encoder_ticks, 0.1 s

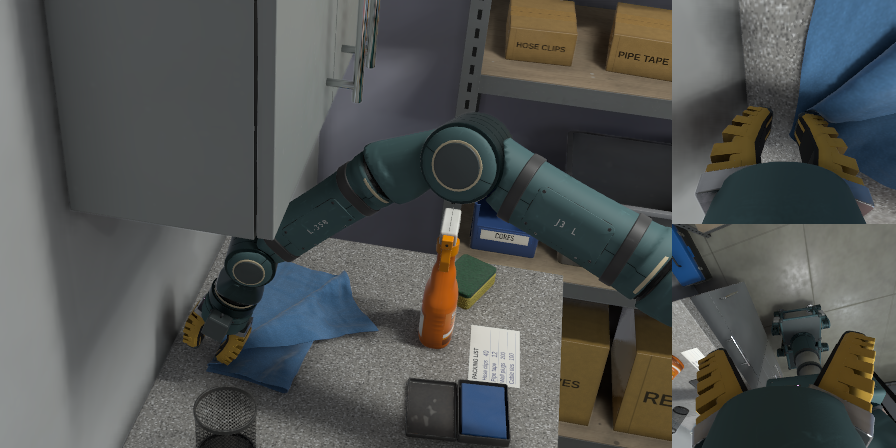R joints -43 37 -9 104 -14 52 44, 459 75 248, 0 0 -100, 0 -100 0, 87. L joints 72 48 -24 69 28 27 -101, 111 855 26, -1 34 -94, 2 -94 -34, 27. Torso joints 185. Camera -905 384 1058, 78 22 -59, 31 -95 5
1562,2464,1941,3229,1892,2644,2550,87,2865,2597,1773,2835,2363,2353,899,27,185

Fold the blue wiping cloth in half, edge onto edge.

1563,2463,1941,3230,1892,2643,2550,87,2867,2597,1769,2820,2359,2366,905,25,185
